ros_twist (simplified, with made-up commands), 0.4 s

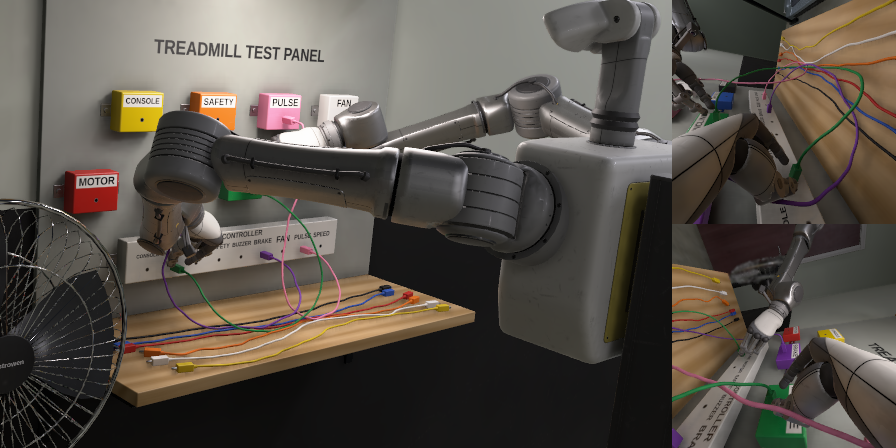R 793 16 259, 68 23 -70, -11 97 20, 7, tips 16 35 134, 17 69 135, 7 48 67, -11 46 60. L 797 190 116, 70 0 -72, -1 100 0, 11, tips 15 -31 135, 17 -69 135, 6 -47 80, -11 -44 71. Base. Camera -647 1216 588, 70 -69 -21, -68 -72 10

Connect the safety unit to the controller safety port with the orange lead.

right_twist: {linear: {x: -0.232, y: -0.027, z: 0.027}, angular: {x: 0.00, y: 0.00, z: 0.00}}
right_gripper: {position: 0.009}
right_thumb: {thumb_x: 0.001, thumb_y: -0.005, thumb_z: 0.000}
right_index: {index_x: 0.000, index_y: -0.003, index_z: 0.000}
right_middle: {middle_x: 0.000, middle_y: -0.003, middle_z: 0.017}
right_ring: {ring_x: 0.000, ring_y: -0.006, ring_z: 0.024}
left_twist: {linear: {x: -0.109, y: 0.001, z: 0.063}, angular: {x: 0.00, y: 0.00, z: 0.00}}
left_gripper: {position: 0.010}
left_thumb: {thumb_x: -0.001, thumb_y: -0.002, thumb_z: 0.001}
left_index: {index_x: 0.000, index_y: 0.000, index_z: 0.000}
left_middle: {middle_x: 0.000, middle_y: 0.000, middle_z: 0.000}
left_ring: {ring_x: 0.000, ring_y: 0.000, ring_z: 0.000}
cmd_vel: {linear: {x: -0.001, y: 0.000}, angular: {z: 0.002}}
